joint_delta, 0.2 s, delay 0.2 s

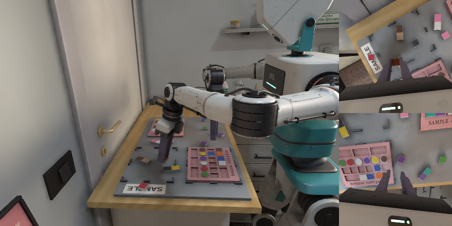R joints 82 25 -81 118 86 -98 106, 348 -56 77, 1 0 -100, -24 -97 0, 37. L joints 94 33 -94 92 -96 77 40, 553 130 80, 23 -8 -97, -34 -94 0, 27. Torso joints 386. Base. Camera 446 829 509, 10 -93 -34, -99 -9 -5

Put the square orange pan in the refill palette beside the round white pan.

R501621511589523500574500 L514533498712474545759495
